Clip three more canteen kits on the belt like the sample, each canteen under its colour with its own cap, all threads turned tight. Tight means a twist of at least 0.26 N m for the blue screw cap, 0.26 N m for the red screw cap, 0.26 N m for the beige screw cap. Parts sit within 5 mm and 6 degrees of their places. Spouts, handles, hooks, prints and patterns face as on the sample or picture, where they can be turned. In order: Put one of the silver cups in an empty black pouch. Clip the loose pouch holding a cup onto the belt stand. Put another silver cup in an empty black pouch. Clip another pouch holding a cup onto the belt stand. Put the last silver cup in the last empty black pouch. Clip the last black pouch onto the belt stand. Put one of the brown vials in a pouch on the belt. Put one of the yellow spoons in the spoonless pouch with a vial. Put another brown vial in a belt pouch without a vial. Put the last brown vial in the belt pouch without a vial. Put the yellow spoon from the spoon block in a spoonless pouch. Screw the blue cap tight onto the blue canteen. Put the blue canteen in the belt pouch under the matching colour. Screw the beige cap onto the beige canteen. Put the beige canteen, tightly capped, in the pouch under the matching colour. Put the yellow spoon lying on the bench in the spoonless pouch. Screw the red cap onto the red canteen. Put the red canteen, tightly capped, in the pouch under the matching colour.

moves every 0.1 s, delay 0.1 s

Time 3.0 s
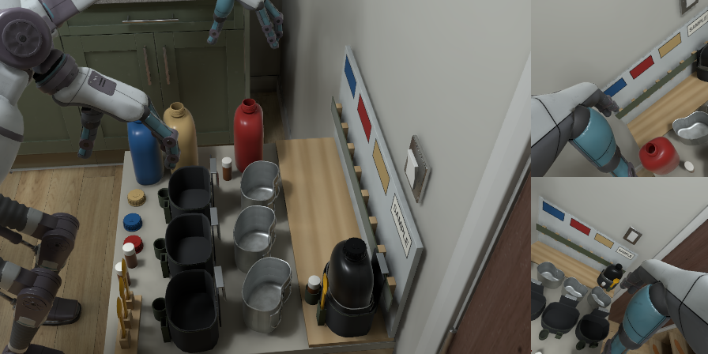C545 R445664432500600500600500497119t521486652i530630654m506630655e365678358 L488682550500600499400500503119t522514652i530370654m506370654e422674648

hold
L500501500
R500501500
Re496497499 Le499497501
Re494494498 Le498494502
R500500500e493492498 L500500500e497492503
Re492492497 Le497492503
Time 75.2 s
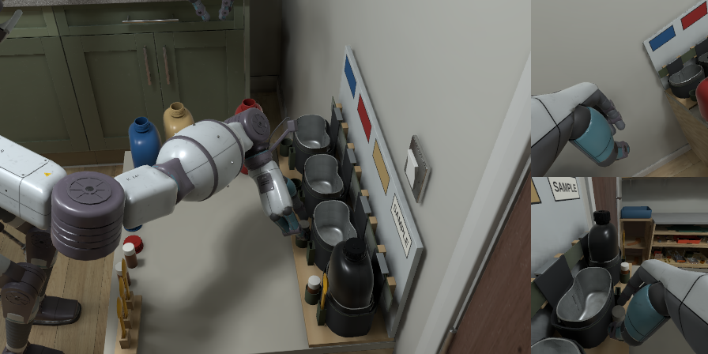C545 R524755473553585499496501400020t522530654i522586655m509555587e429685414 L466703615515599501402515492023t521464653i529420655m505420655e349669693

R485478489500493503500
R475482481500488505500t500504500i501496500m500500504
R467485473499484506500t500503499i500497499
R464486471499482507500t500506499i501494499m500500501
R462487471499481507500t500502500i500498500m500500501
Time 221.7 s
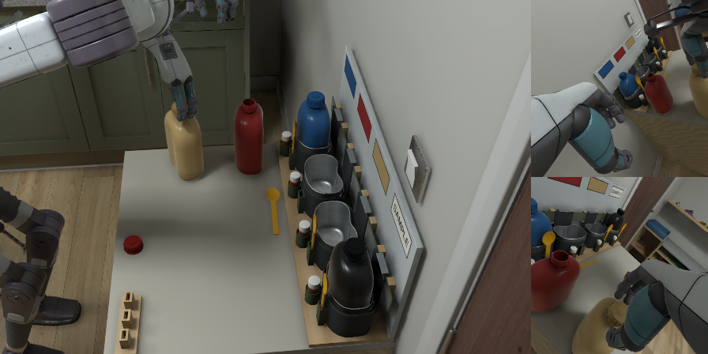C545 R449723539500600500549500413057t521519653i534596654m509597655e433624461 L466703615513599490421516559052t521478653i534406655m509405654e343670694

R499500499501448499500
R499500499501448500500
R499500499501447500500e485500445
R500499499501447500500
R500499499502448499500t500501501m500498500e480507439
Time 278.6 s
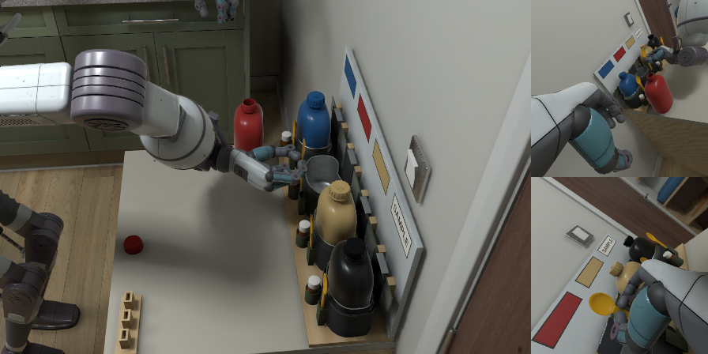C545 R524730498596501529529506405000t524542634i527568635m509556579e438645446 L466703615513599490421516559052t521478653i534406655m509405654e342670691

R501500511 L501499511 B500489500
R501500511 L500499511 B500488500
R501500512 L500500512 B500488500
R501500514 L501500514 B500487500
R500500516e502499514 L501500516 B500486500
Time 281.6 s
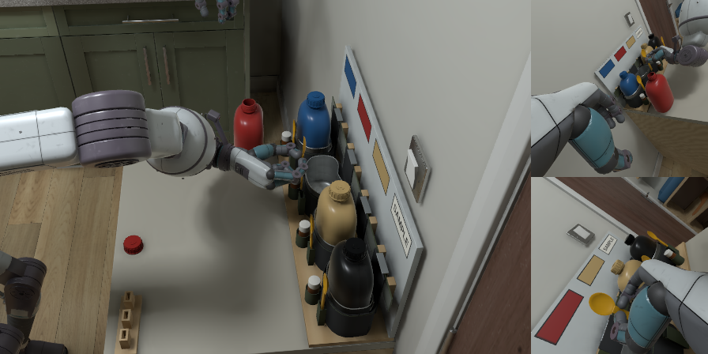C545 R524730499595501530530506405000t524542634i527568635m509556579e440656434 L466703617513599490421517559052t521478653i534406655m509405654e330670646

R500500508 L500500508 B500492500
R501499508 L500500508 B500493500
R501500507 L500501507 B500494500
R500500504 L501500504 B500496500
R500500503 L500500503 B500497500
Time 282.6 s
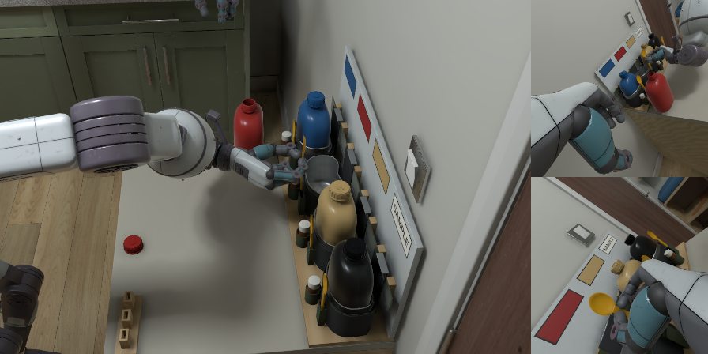C545 R524730499595501530530506405000t524542634i527568635m509556579e439657433 L466703617513599490421516559052t521478653i534406655m509405654e330670642

R502505494502492501500e502503475
R501506494502491501500e502503476
R502504495502492500500e501501480
R500506497502493501500
R501501498
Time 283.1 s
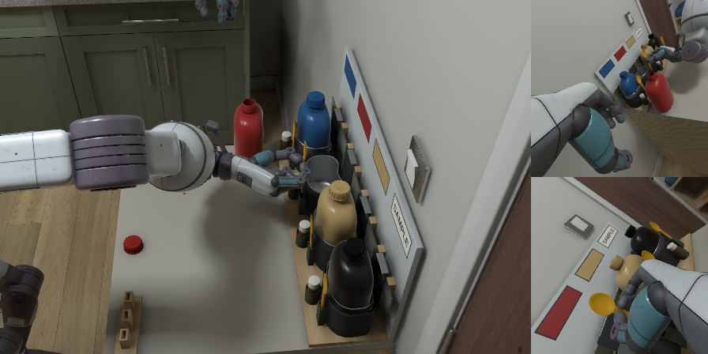C545 R525733498591500542541510410000t524542634i527568635m509556579e441659423 L466703617513599491421516559052t521478653i534406655m509405654e330670642

hold
hold
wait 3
R500502500
R501504500
R501506499
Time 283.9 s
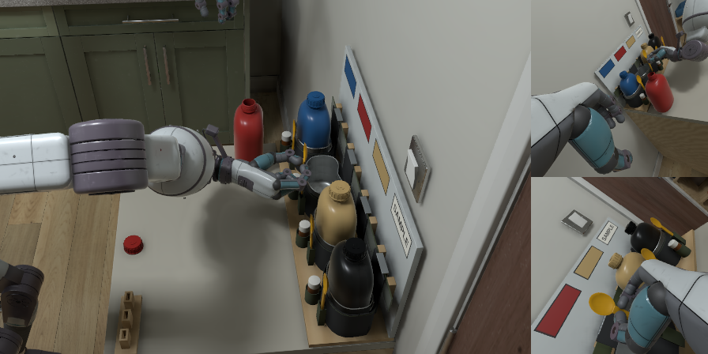C545 R525733497589500545544511411000t524542634i527568635m509556579e441659421 L466703617513599491421516559052t521478653i534406655m509405654e330669642

R501506499
R501506499
R501506500e500502504
R501504500
hold
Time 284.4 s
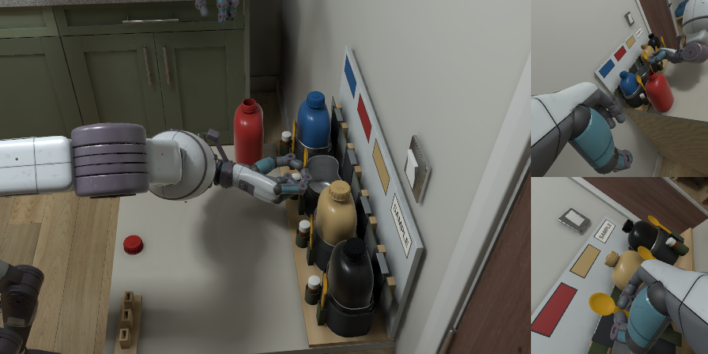C545 R526736497590500545544511411000t524542634i527568635m509556579e441661422 L466703617513599491421516559052t521478653i534406655m509405654e330669642

hold
hold
R500509500e501507505
R500519500500500499500e501512511
R500526501e501517514
R501524501e500515514
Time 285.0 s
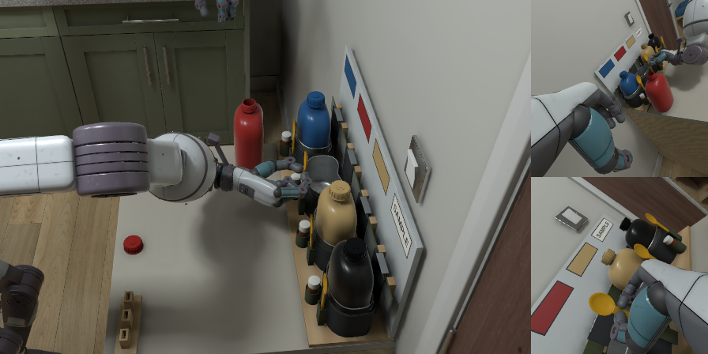C545 R526740497589500545544511411000t524542634i527568635m509556579e441663424 L466703617513599491421516559052t521478653i534406655m509405654e330670642

R501520500e500513511
R500514499e500509507
R500507499e500505503
hold
hold
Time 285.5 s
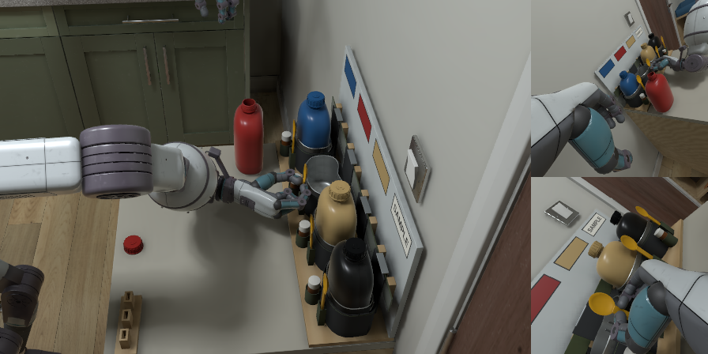C545 R526749497590499545544511411000t525542634i527568635m509556579e441668429 L466703617513599491421516559052t521478653i534406655m509405654e330670642

hold
hold
Rt501504498i500498500
Rt501500500i500499500
Rt500499500i500501500
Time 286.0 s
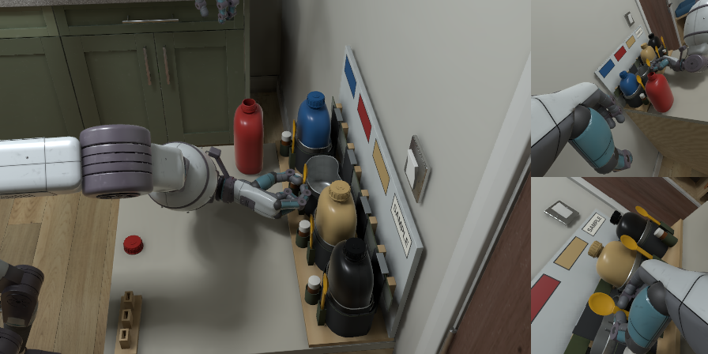C545 R526749497590500545544511411000t525542634i527568636m509556579e441668429 L466703617513599490421516559052t521478653i534406655m509405654e330669642

hold
Rt500499500i500502500
Rt500498500i500502500
Rt500495500i499505500m500500501
Rt500493499i499510500m500499506
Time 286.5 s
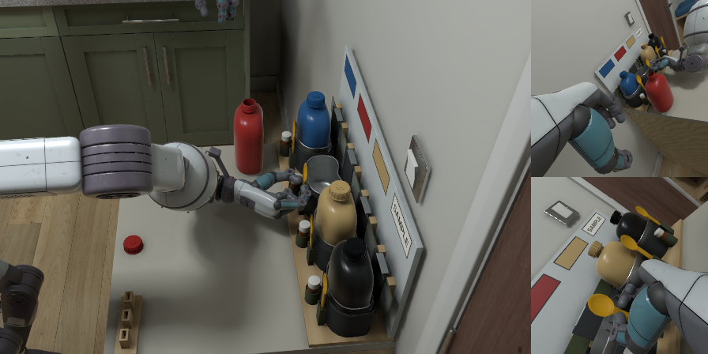C545 R526749497590500545544511411003t525540634i527571636m509556579e441668429 L466703617513599491421516559052t521478653i534406655m509405654e330669642

Rt500496499m500500507
Rt499500499m500500507
Rm500500507
Rm500499506
Rm500499504
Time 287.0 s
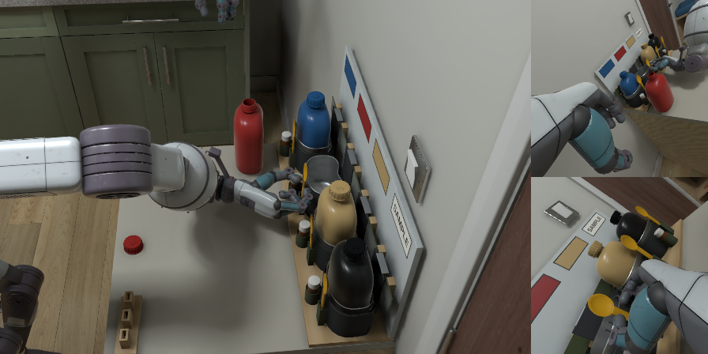C545 R526749497590500545544511411011t524536633i526580636m509555590e441668429 L466703617513599491421516559052t521478653i534406655m509405654e330669642

hold
hold
Rm500500501
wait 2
R492500496
R483500492
R479500490e500491494
R482500491
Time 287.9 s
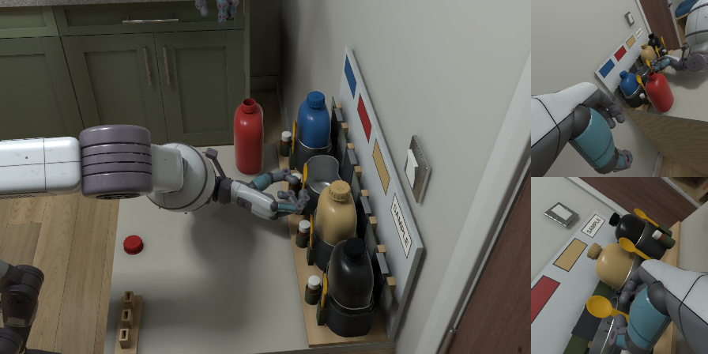C545 R523749496590500545544511411011t524536633i526580636m509554593e441667427 L466703617513599490421516559052t521478653i534406655m509405654e330669642

R489500496
hold
hold
hold
hold
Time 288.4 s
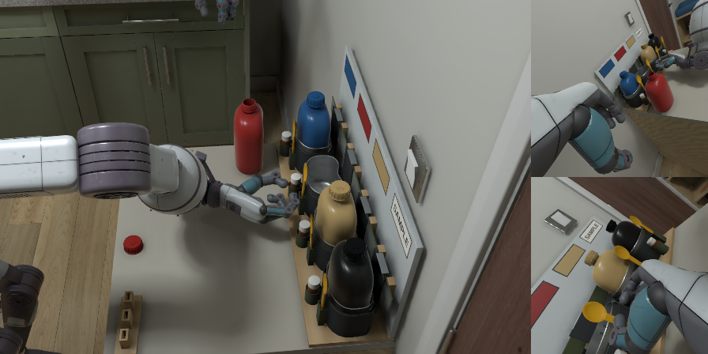C545 R518749493590500545544511411011t524536633i526580636m509554593e441665426 L466703617513599490421516559052t521478653i534406655m509405654e330669642

R498493497499500502500 L505499492t500497500i500503500m500503500
R496486494498499504500e500485484 L511500482t500494500i500507500m500506500
R493480489496497508500e498471472 L518500470500499500500t500491500i500510500m500509500
R490483484493495512500e497469462 L523500462t500490500i500505500m500510500
R489479481491494514500e494465455 L527498454500499499500t500497500i500505500m500504500e530501496
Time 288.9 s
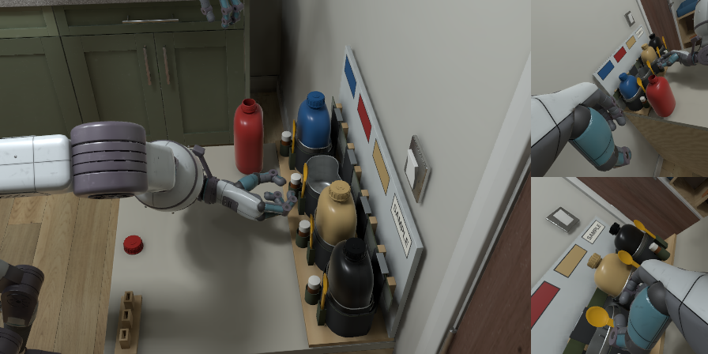C545 R516744491588508546546510412011t524536633i526580636m509554593e441660420 L471703609513599490420516558037t521471653i534414655m509413654e334670641

R486484480490494516500e492473449 L528502451t500498500m500503500
R489474481490494515500 L530496451500499499500t500499500i500501500
R486482480489494516500e487476451 L528503451500499500500t501487497i499506498m500507498
R487480481489494515500e485478451 L529502451500498499500t500499500i500501500m500501500
R488481480489494515500e483472460 L530501452t500495499i500503499m500502499
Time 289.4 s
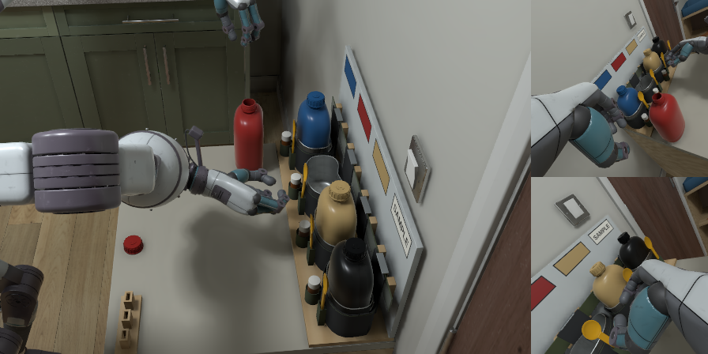C545 R509735481577539550552507415011t524536633i526580636m509554593e437644398 L486703586513599490419516557021t522462652i533420654m509421653e351670639

R488478481488494514500e481460473 L530499450t499505501i500498501m500497501
R487479482487494514500e481466474 L529500452500499499500t500503501
R487480483487494514500e482477470 L529503452
R488480482487494514500e482483469 L529506452500499499500
R489481481487494513500e483486472 L529511451500499499500
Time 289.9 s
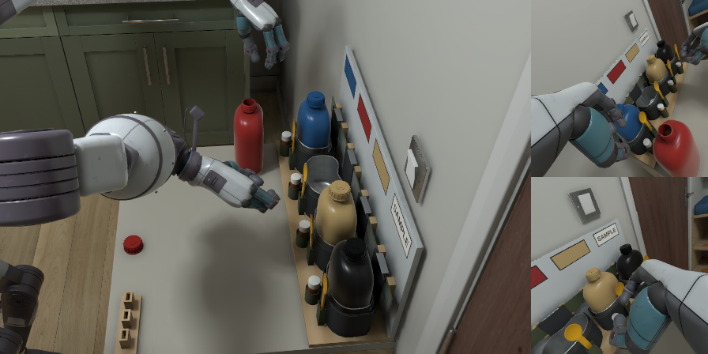C545 R502726472560566546559502419011t524536633i526580636m509554593e429630381 L502704562514599491418517555027t521466653i533418655m509418654e372671632

R489481481487494513500e484489475 L528516453500498499500
R488481483486494513500e485489477 L527520455
R487481484486494512500e487493480 L526526457
R487482484485494512500e489494484 L525530459499499499500
R488482483485495511500e489488490 L524534461
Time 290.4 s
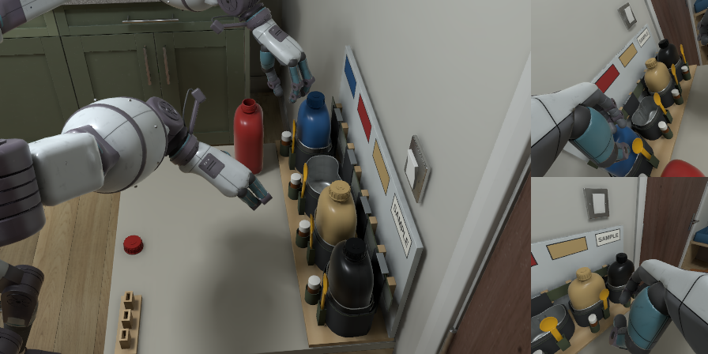C545 R496718462541586532567496426011t524536633i526580636m509554593e421624369 L516713539514599491417517554027t521466653i533418655m509418654e391673621

R488482483485495511500e491490493 L522537463500499499500
R488482484485495511500e492492493 L521538464500499499500
R488483484484494511500e493492496 L519537470
R488483484484494510500e494492497 L515536476
R488484485485495509500e497498497 L509530487500499499500
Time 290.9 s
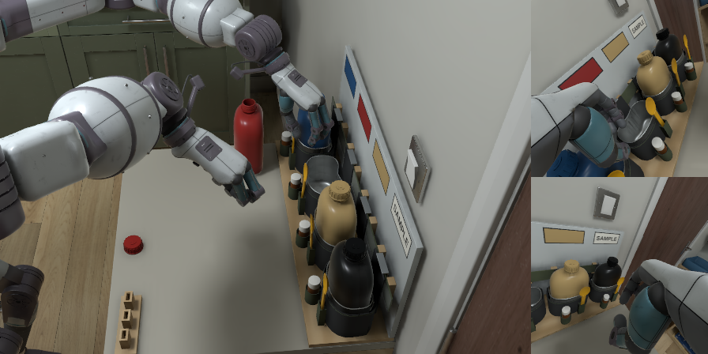C545 R489710452522597510575490435011t524536633i526580636m509554593e417620364 L527731522515598490416517552027t521466653i533418655m509418654e406680610

R489485487486496507500e497495499 L503523494
R491490490489497506500 L501513500
R494492494492497504500
R497496497
hold
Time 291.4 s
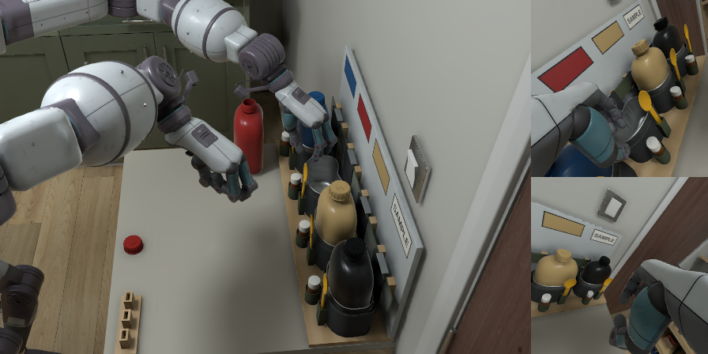C545 R484704446513599492580485442011t524536633i526580636m509554593e415617364 L529739519516598490416518551027t521466653i533418655m509418654e409683606

hold
hold
hold
L500508499
L500516499
L500522499
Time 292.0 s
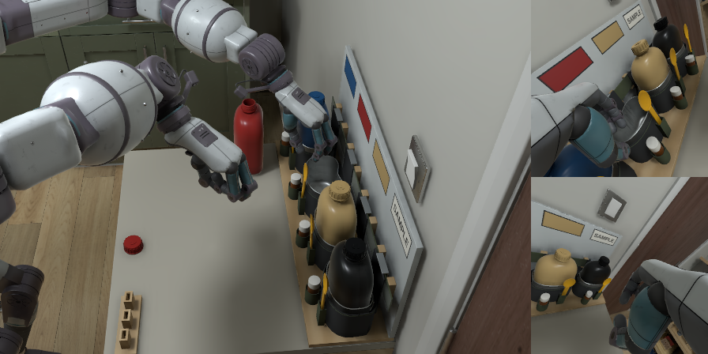C545 R484704446513599492580485443011t524536633i526580636m509554593e415616364 L529739519516598490416518551027t521466653i533418655m509418654e409684606

L501520499t500498500i500502500m500501500
L500520499t500495500i500505500m500504500e501505498
L500517500t500495500
L500509501t500496500i500505500m500504500
Lt500496500i500505500m500504500
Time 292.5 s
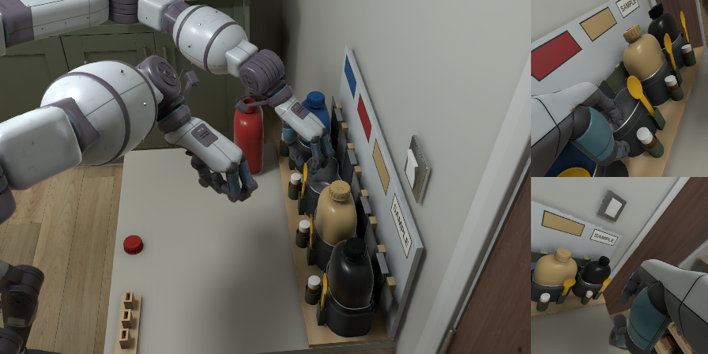C545 R484704446513599492580485442011t524536633i526580636m509554593e415616364 L529750519515598490416518551020t522462653i533422655m509421654e409687605

L500500500t500496500i500505500m500504500
L500500500t500496500i500505500m500504500
Lt500496500i500505500m500504500
Lt500498500i500506500m500504500
Lt499501500i500506500m500499500
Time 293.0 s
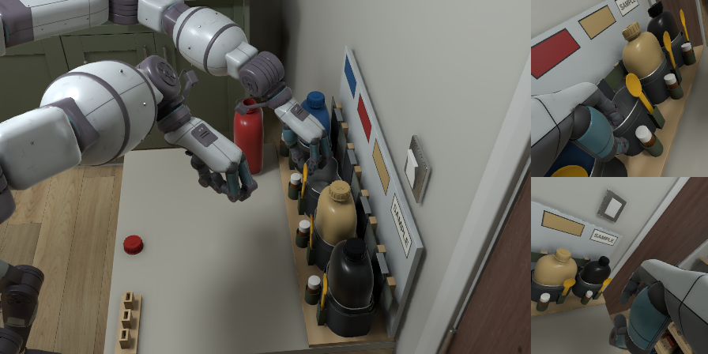C545 R484704446513599492580485442011t524536633i526580636m509554593e415616364 L529750519516598491416518551008t522457653i534430655m509427654e409688605

Lt500497499i500501499m500501499
Lt501490497i499502498m500503498
Lt501484495i498505497m500507497
Lt502482494i498508497m500508497
Lt502484495
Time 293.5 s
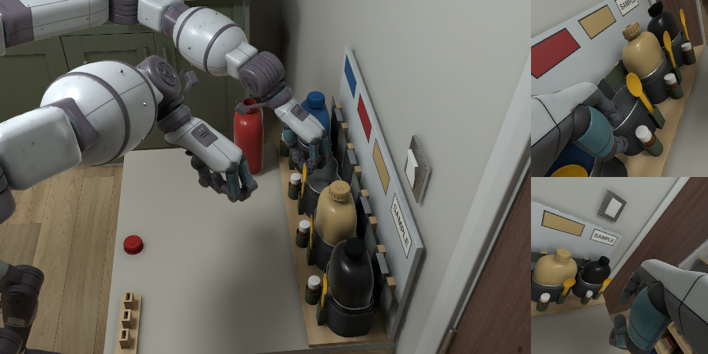C545 R484704446513599492580485442011t524536633i526580636m509554593e415616364 L529751519515598491416518551005t522455653i533432654m509427654e409688605

hold
Lm499507497
hold
L499500501
L499500502
L498500503500501500500
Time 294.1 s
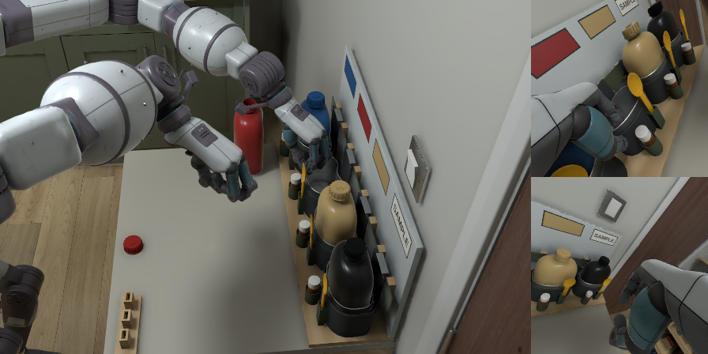C545 R484704446513599492580485442011t524536633i526580636m509554593e415616364 L529751519515598491416518552004t522454653i533432654m509428654e409688605

L498500503
hold
hold
hold
hold
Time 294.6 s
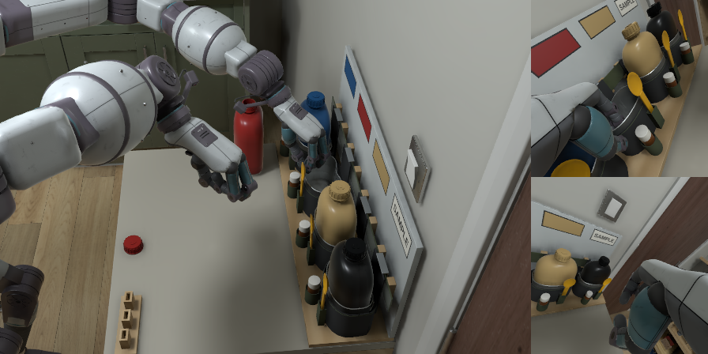C545 R484704446513599492580485442011t524536633i526580636m509554593e415616364 L529751520515598491417518552003t522454653i533432654m509428654e408688606

L501500499
L501500499500501500500
hold
L501500500500501500500
hold
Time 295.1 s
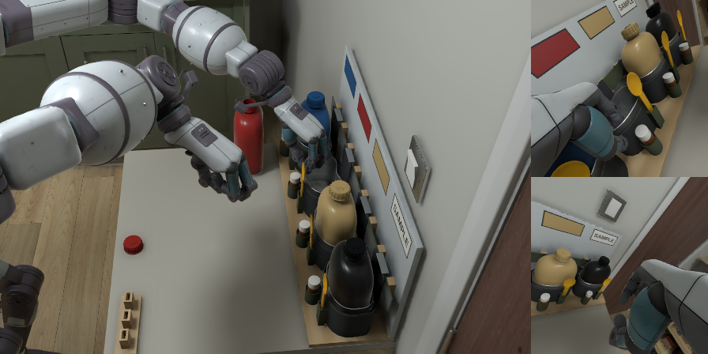C545 R484704446513599492580485442011t524536633i526580636m509554593e415616364 L529751520515598490417518553003t522454653i533432654m509428654e409688606

L500500500
hold
hold
hold
L500499500t501492498i499504499m500504499
Lt500499500i500501500m500501500
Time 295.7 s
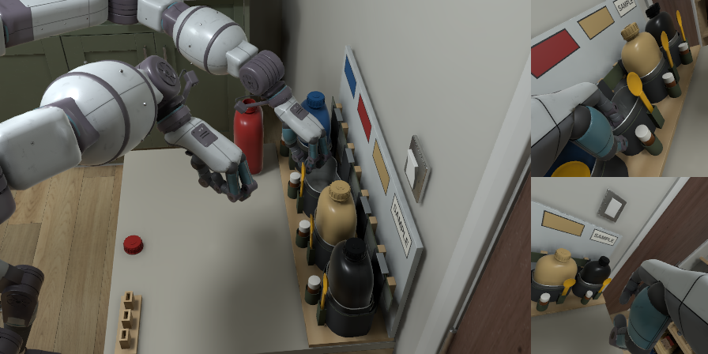C545 R484704446513599492580485442011t524536633i526580636m509554593e415616364 L529751520515598490417518553004t522454653i533432655m509428654e409688606

Lt500501500i500499500m500499500
L500499500
Lt500500499i500499499m500499499
Lt500501500i500499500m500499500
Lt500504500i500495500m500495500
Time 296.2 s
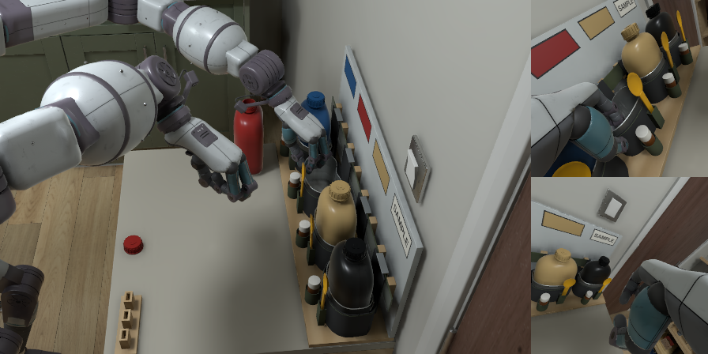C545 R484704446513599492580485442011t524536633i526580636m509554593e415616364 L529750520515598490417518553008t522457653i533430654m509426654e409688606

Lt500508500i500490500m500493500
Lt500506500i500492500
Lt500503500m500498500
R500497496 L500495500t500501500i500498500m500499500
R501490490 L500485500t500505500i500495500m500496501
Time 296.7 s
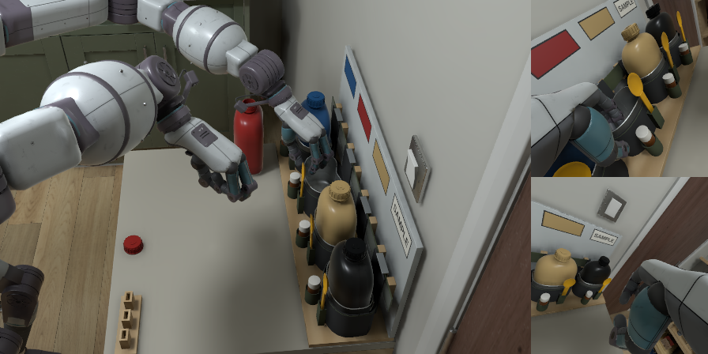C545 R484704446513599492580485442011t524536633i526580636m509554593e415616364 L529750520515598490417518553023t521464653i533421655m509420654e409688606

R501480481e489503480 L500474500t500508500i500492500m500492501
R501471472499500500500e485508470 L500467499t500510500i500490500m500490500
R501467466 L497462497500499501500t500511500i500489500m500490500
R502467465 L491457495501497501500t500510500i500490500m500491500e499480504
R502470471500500501500 L478462490501493501500e493480509
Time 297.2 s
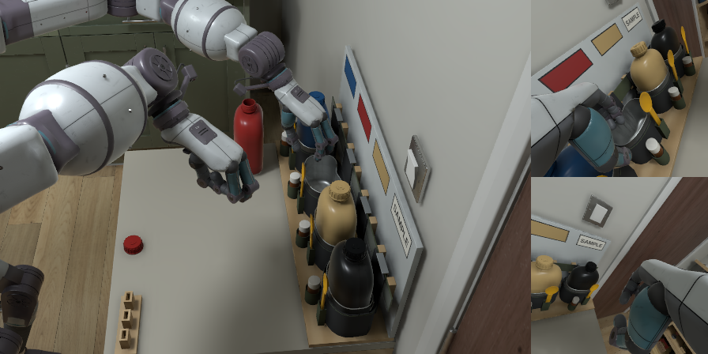C545 R485692434512599491580485443011t524536633i526580636m509554593e409618354 L528736519515598490417518553048t521476653i533407655m509407654e408683607

R501477478e485500483 L461478483501487502500e491486511
R501486487e493506488 L448494477501483503500e491494509
R501495494e499507494 L445501474501481503500e495499505
L446500474501481502500e499499501
L445501474501481503500e505500495
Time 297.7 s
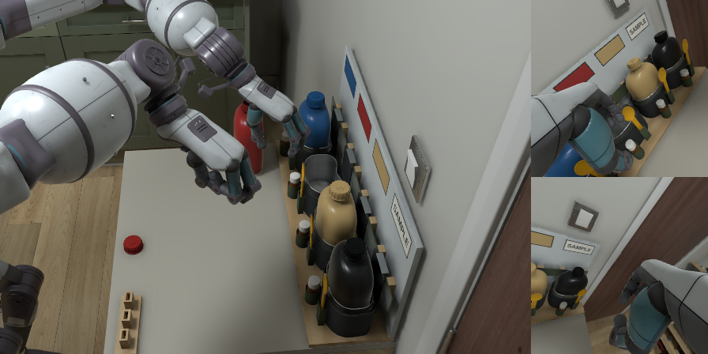C545 R486683426512599491581485443011t524536633i526580636m509554593e403618345 L507727509514599495406514530057t521481653i533403655m509403655e405677611

L444501474501481503500e510501490
L444499473501481504500e516502483
L444501474501481504500e520502478
L445502474501481504500e524500473
L445505474501481504500e527502468
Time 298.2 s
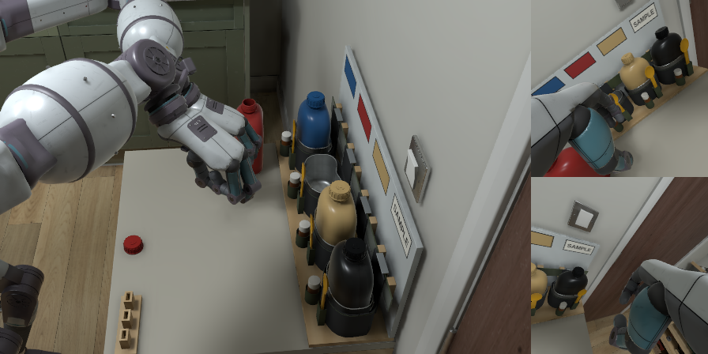C545 R486684426512599491581485443011t524536633i526580636m509554593e403618345 L480728496510600499401510498057t521481653i533403655m509403655e409678606

L445508474501482504500e529505463
L446513474501482504500e530511459
L447519475501482504500e530508457
L449524476501483504500e531492452
L451529477501484504500e530482450
